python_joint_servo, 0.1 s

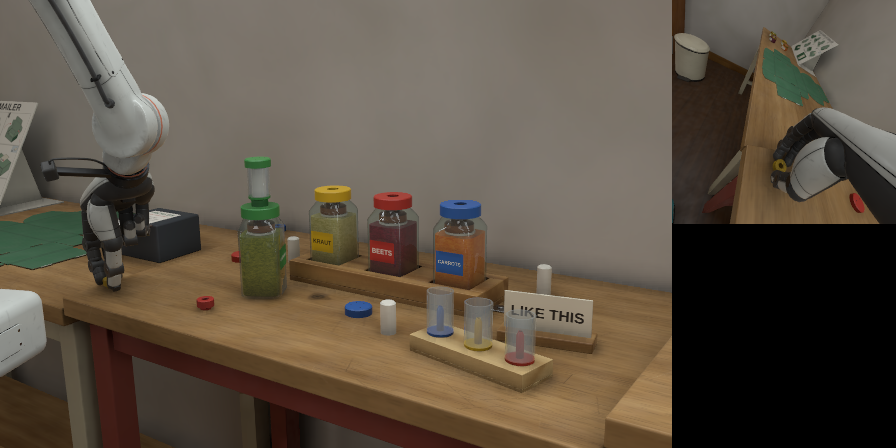R joints 21 13 138 65 42 -144, 476 -10 26, 3 2 -100, 71 71 4, 16, tips 22 46 176, 34 83 178, 9 83 177, -14 57 90, -30 56 81. Torso joints 517. Base. Camera -568 -695 393, 93 27 -24, 27 -96 -3
arm.servo_j([0.363, 0.230, 2.408, 1.139, 0.734, -2.511])
arm.gripper.move(0.016)
arm.move_thumb(0.022, 0.046, 0.176)
arm.move_index(0.034, 0.083, 0.178)
arm.move_middle(0.009, 0.083, 0.177)
arm.move_ring(-0.014, 0.057, 0.090)
arm.move_little(-0.030, 0.056, 0.081)
torso.move(0.517)
base.move(0.000, 0.000, 0.000)

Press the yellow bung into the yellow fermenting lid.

arm.servo_j([0.368, 0.164, 2.401, 1.036, 0.763, -2.405])
arm.gripper.move(0.001)
arm.move_thumb(0.022, 0.052, 0.175)
arm.move_index(0.034, 0.080, 0.177)
arm.move_middle(0.009, 0.081, 0.176)
arm.move_ring(-0.014, 0.057, 0.086)
arm.move_little(-0.029, 0.057, 0.078)
